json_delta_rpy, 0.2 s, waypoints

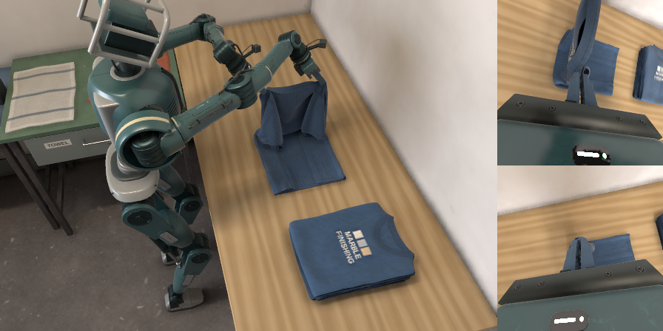R 673 67 1083, 57 -13 -81, -4 -99 12, 5. L 454 73 1083, 58 -11 -81, -2 -99 11, 4. Base. Camera 132 -1112 2114, 14 63 -76, 97 -25 -3

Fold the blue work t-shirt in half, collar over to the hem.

{"right": {"position": {"x": -5.8, "y": 12.4, "z": 0.6}, "rotation": {"roll": 0.0, "pitch": 0.0, "yaw": 1.2}, "grip": 0.00}, "left": {"position": {"x": -7.6, "y": 7.9, "z": 0.0}, "rotation": {"roll": 0.0, "pitch": 0.0, "yaw": 1.3}, "grip": 0.00}, "base": {"forward": 4.9, "left": 1.7, "turn_left": -1.1}}
